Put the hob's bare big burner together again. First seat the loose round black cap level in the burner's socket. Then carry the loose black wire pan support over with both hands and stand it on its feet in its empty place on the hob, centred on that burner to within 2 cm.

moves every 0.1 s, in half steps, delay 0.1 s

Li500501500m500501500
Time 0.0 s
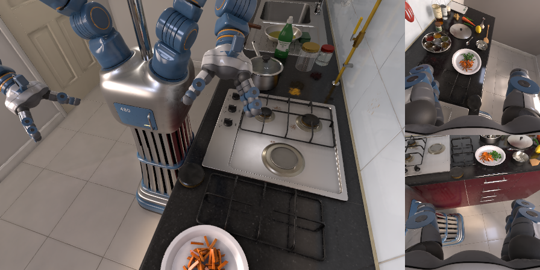C549 R392605361571563469455506411115t500428616i515570617m485570617e353517433 L509576338484558420403475501115t500572616i515429617m485429617e520512452

L496508498502496499500t500497500i500502500m500502500
L488522495503488497500t500494503i500505502m500505502
L481536493505482496500t500499500i500502500m500502500
L477548491503478495500t500497501i500503501m500503501
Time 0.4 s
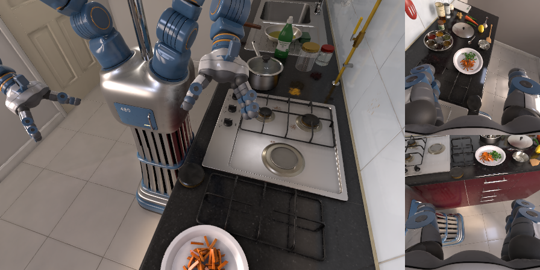C549 R392605361571563469455506411115t500428616i515570617m485570617e353517433 L508578338488559420403476497115t500570616i515431618m485431618e517510450

L474554491503476495500t500501499i500500499m500500499e441472432
L472562492506472495500t500497501i500502501m500502501e461486426
L472570495508468494500t500501499i500499499m500499499
L472576500508464494500
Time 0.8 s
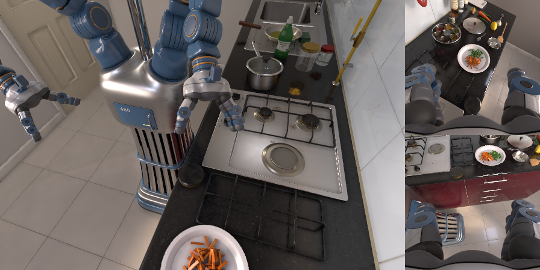C549 R392606361571563469455506411115t500428616i515570617m485570617e353517433 L502589336505561421404480478112t500568617i515434618m485434618e505504435

L471574503508464494500
L471574506508466494500
L471574509508466494500
L473572512506466492500
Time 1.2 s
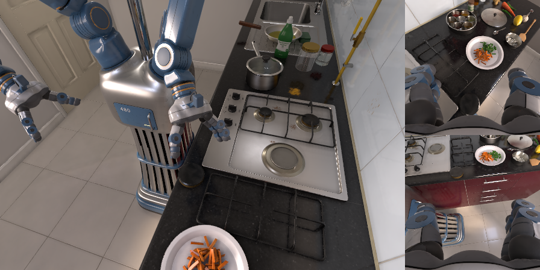C549 R392606361571563469455506411115t500428616i515570617m485570617e353517433 L495608336531566431414488450114t500569616i515433617m485433617e504508414

L473572515508466491500
L474572519508466491500
L476570521506466492500
L477570522508466494500
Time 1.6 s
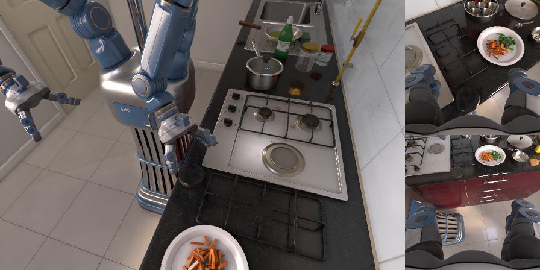C549 R392606361571563469455506411115t500428616i515570617m485570617e353517433 L490622339549567444427496432114t500569616i515433617m485433617e497519390

L478572526508466494500
L478570529506466492500
L478570529508466494500e458576441
L480566530508468494500
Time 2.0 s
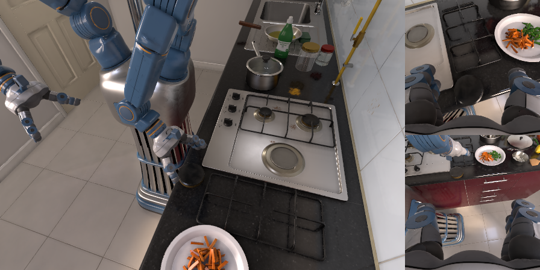C549 R392606361571563469455506411115t500428616i515570617m485570617e353517433 L484640346566566465450504414114t500569616i515433617m485433617e485534373

L483562530508470494500
L487548524506476495500
L491532518503484497500
L495516509502492499500
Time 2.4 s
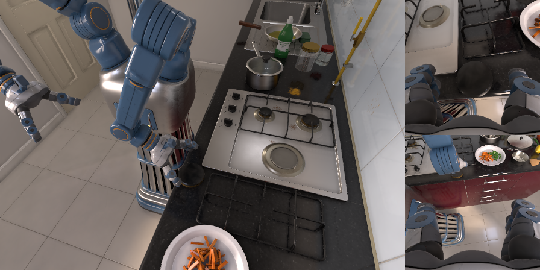C549 R392606361571563469455506411115t500428616i515570617m485570617e353517433 L481652351575564483469511406114t500569616i515433617m485433617e478549364

hold
hold
hold
hold
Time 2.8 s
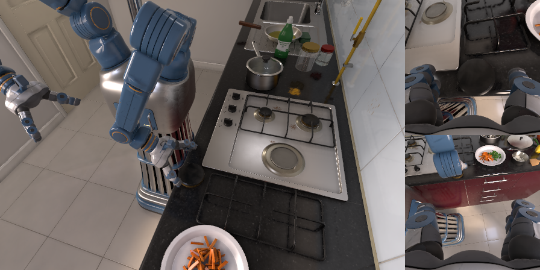C549 R392606361571563469455506411115t500428616i515570617m485570617e353517433 L480653352575564484471511405114t500569616i515433617m485433617e477551363

L514518498
L526536494
L526548494
L519550497
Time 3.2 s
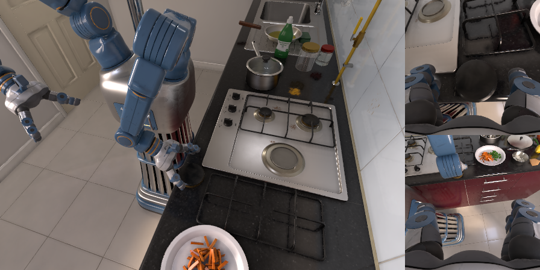C549 R392606361571563469455506411115t500428616i515570617m485570617e353517433 L484658351575564484471511405114t500569616i515433617m485433617e478554362

L510542499
L503530500
L500516500
L501504502
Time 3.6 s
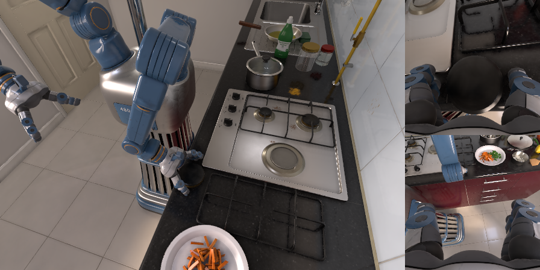C549 R392606361571563469455506411115t500428616i515570617m485570617e353517433 L485667350575564484471511405114t500569616i515433617m485433617e477561359

hold
Lt500497500i500503500m500503500
Lt500492500i500509500m500509500
Lt500488500i500512500m500512500
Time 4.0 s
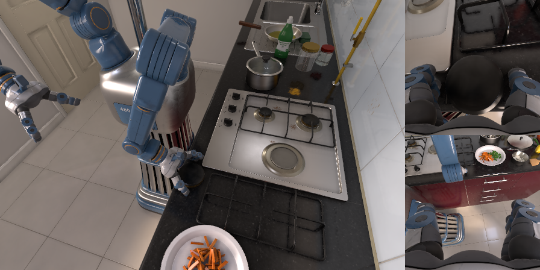C549 R392606361571563469455506411115t500428616i515570617m485570617e353517433 L485667350575564484471511405112t500568616i515434617m485434617e477562359

Lt500488500i500511500m500511500
Lt500488500i500511500m500511500
Lt500495500i500501500m500501500
Lt500494501i500504500m500504500
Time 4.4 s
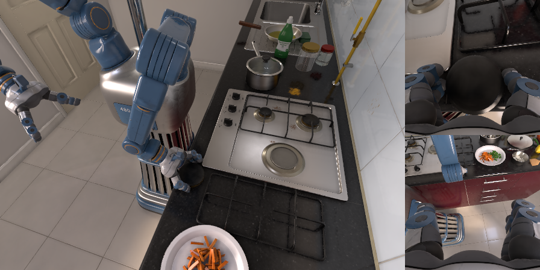C549 R392606361571563469455506411115t500428616i515570617m485570617e353517433 L485667350575564484471511405090t500558616i515446618m485445618e477562359

Lt500486501i500509500m500511500
Lt500478500i500517500m500519500
hold
L501498502t500477497i500514498m501523498
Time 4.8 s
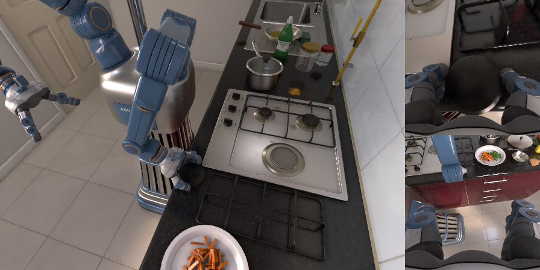C549 R392606361571563469455507411115t500428616i515570617m485570617e353517433 L485667350575564484471510405082t500554616i515453618m484445617e477562359

L504480502500502500500m502525498
L510458502500506500500t500483498i500504499m503522499e517462511
L522438505500508500500t500490499i500497500m505520500e530442520
L540432511500510500500t500494500i500493501m505517500e539432527
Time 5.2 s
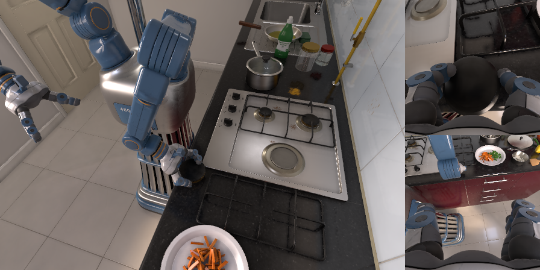C549 R392606361571563469455507411115t500428616i515570617m485570617e353517433 L487661351575564482468511406073t500550616i515466616m482442617e479558361

L564448517500512500500t500496500i500491501m505515501e549442530
L583470521500514500500t500497500i500492501m503513501
L593488524500512500500t500497500i500493500m503511500
L593496524500512500500i500496500m502512500
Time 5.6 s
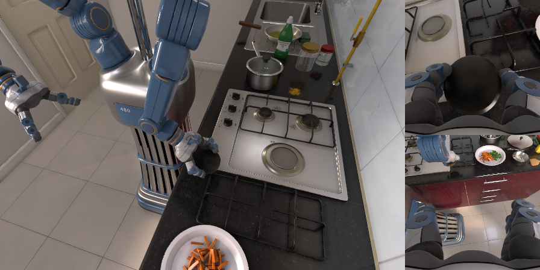C549 R392606361571563469455507411115t500428616i515570617m485570617e353517433 L502651355572564475459510409080t500553616i515458617m484443617e489545367

L593500524500512500500t500493500i500499500m502515500
L593500524502512499500t500489500i500503500m502517500
L590500523500512500500t500487500i500505500m502517500
L583498521500512500500
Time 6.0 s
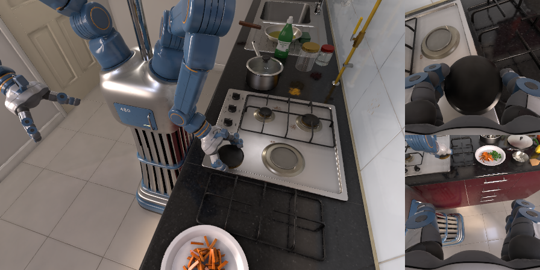C549 R392606361571563469455507411115t500428616i515570617m485570617e353517433 L522652359570564469451511413080t500553616i515457617m485445617e502542372

L565498518500510500500t500489500i500502500m502515500
L544498512499506498500t500491500i500499500m502514500
L521498506t500493500i500497500m502513501
L507498502t500494500m502512501
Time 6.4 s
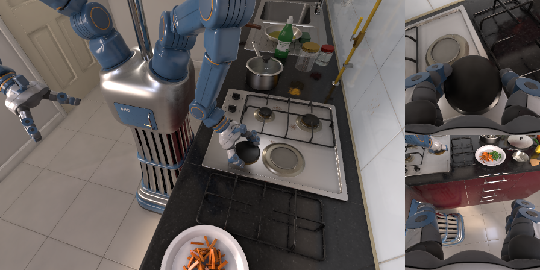C549 R392605361571563469455506411115t500428616i515570617m485570617e353517433 L535652363568564464446511417079t500553616i515459617m484444617e511541377

Lt500495500i500497500m502511501
hold
R504500502t500501500i500497500m500497500 L503498500500502500500t500492500i500501500m502515500
R522506495t500508500i500492500m500492500 L520500502499504498500t500491500m502516500
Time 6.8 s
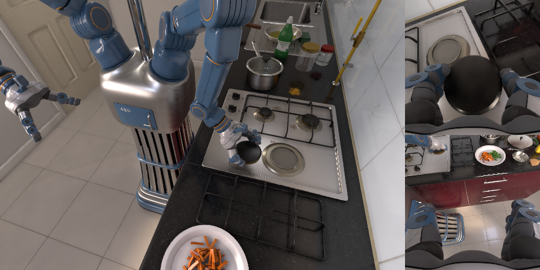C549 R392606361571563469455506411115t500428616i515570617m485570617e353517433 L536652363568564464446511417081t500553615i515456617m484444617e512541377

R545514488t500512500i500488500m500488500 L544502505497504497500t500490500i500502500
R570522480497498500500t500511499i500489499m500489499 L572504508495506494500m502514500
R587530476496498498500t500510499i500490499m500490499 L590504508492508491500t500491500
R593532474t500511499i500489499m500489499 L599504508494510490500t500492501i500499500m502513501
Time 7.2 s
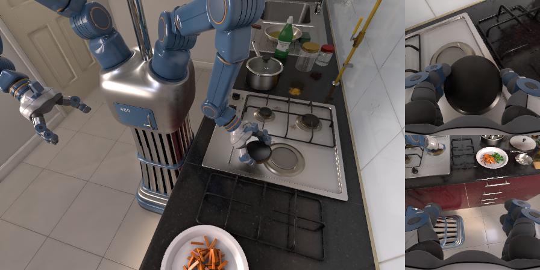C549 R404609358572562469456506410096t500440616i515558618m485558618e354519429 L547652364569560459443510419080t500553615i515458617m484445617e517542379

R596532474499500498500t500512500i500488500m500488500 L600504510494510490500t500493501
R597534473496500498500t500512500i500488500m500488500 L596510511492510491500i500498500m503512501
R597534473t500512500i500487500m500487500 L583518509492510491500i500499500m503514500
R596532471497500500500t500512500i500488500m500488500 L549528506495506494500t500490500i500502500m502516500
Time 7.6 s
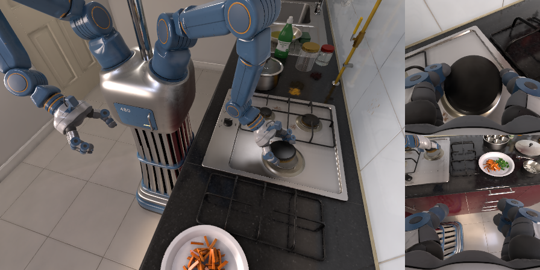C549 R425617352573561468457505410071t500452616i515546617m485546617e357526416 L568655366570553451438511423081t500554616i515457617m485444617e527548384

R596532471496500498500t500512500i500488500m500488500 L515536503496504495500t500487500i500504500m502518500
R595534473t500503500i500498500m500498500e515570437 L500532500
R595534473497500497500t500509498i500493499m500493499e511584438 L498522501m502517500
R597534476497498500500t500504500i500497500m500497500e488624439 L495510504t500489500i500501500m502516500
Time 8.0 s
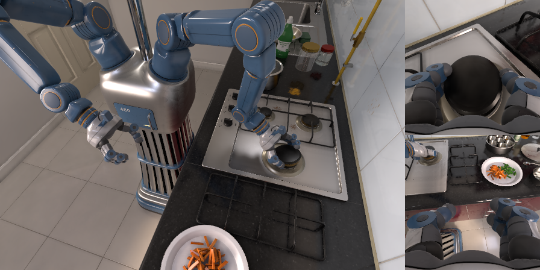C549 R446625346573559467457503410051t500462616i515536617m485536617e360539402 L573661366570549448436511424078t500553616i515460617m485445617e532558383

R592532472497498500500t500507498i500494499m500494499e486640446 L491502508t500492500i500498500m502514500
R587526466495502497500t500499500i500500501m500500501e518618453 L489500509t500493500i500497500m502513500
R592530470t500506499i500494499m500494499e549592459 L491502508t500494500i500496500
R596530471496500498500t500499501i500500501m500500501e567570465 L498504504504500505500m503512501
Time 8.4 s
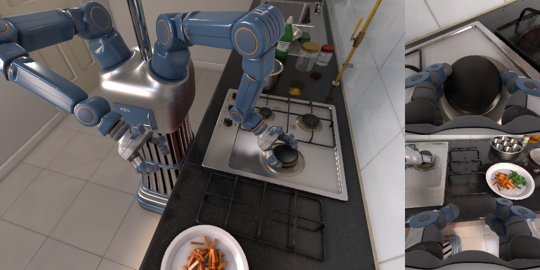C549 R464631341574558467458502409042t500467615i515532617m485532617e362564390 L571662367570549448436511424079t500553616i515459617m485444617e532560382

R590530474t500499501e573552472 L500506503508500509500t500492500i500499500m502514500
R570524478i500502500m500502500e563540481 L500504500509500511500t500491500i500501500m501516500
R548518483499500498500e548528489 L500502500509500511500t500492500m500513500
R526508491e525516495 L501500502t500497500m500504500
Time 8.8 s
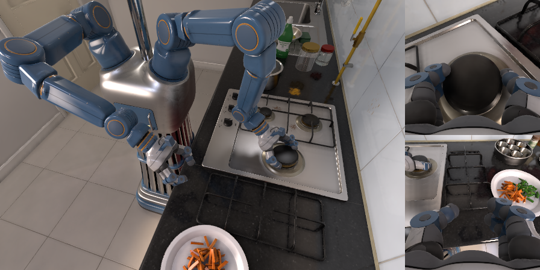C549 R484638335575557467458501409042t500467616i515532617m485532617e378575384 L571664367566556451435510425080t500553616i515457617m486445617e532557383

Re509506498 L501500502504500502500t500501500i500499500m500499500
Lt500502500i500498500m501498500
L498498501500500500500t500502500i500497500m500498500
Lt500502500i500496500m501497500
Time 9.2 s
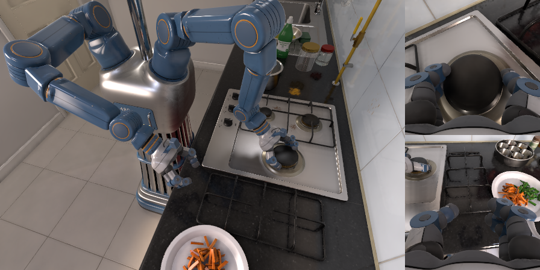C549 R486639335575557466458501409043t500466616i515532617m485532617e381577383 L571664367565559452435511425082t500555616i515457617m485444617e532556383

Lt500505500i500493500m500495500
Lt500510500i500482500m500490500
Li500483500m499492500
Lt500506500m499496500
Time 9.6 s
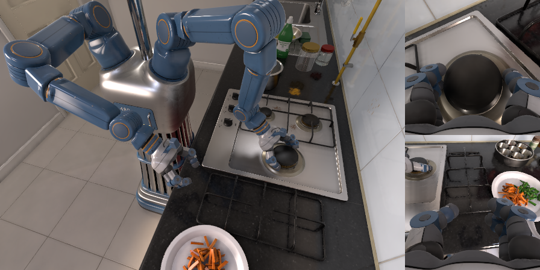C549 R486639335575557466458501409043t500466616i515532617m485532617e381577383 L571664367565558452435511425098t500562616i515446618m486437617e532556383

Lt500502500i500493499m499501500
hold
L500496500
L502480499506500500500
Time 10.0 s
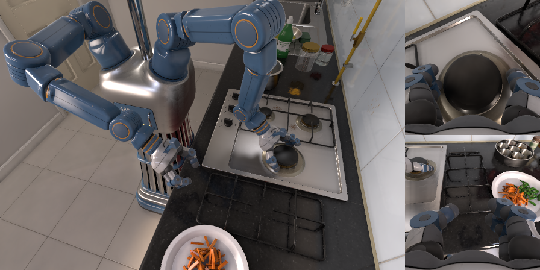C549 R486639335575557466458501409043t500466616i515532617m485532617e381577383 L571664367565558452435511425107t500565616i515437617m485436617e532556383

L504464499511500501500t500497500i500502500m500503500
L513462494513500500500t500492500i500508500m500508500
L520470486513500500500t500488500i500512500m500513500
L518484487510500499500t500488500i500512500m500513500
